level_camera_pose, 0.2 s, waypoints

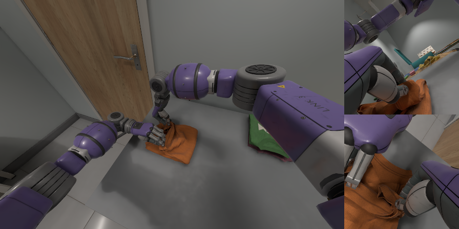R -18 449 356, 55 81 -19, -77 58 27, 0, tips 17 46 122, 16 58 126, 5 53 124, -12 50 121. L -51 447 244, 72 65 -25, -61 76 22, 0, tips 17 -45 122, 19 -60 126, 5 -56 125, -13 -51 122. Base. Head -11 47. Camera 1283, 0 73 68, 100 0 0
R495612339555581481423558527000t500500500i500500500m500500500r500500500 L487612311572565475439576522000t500500500i500500500m500500500r500500500 B500500500 E500500

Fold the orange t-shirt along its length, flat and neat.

R494613339t502523488i504480491m500493497 L486612312571566475438575522000t503477488i501521491m500509496 E501500
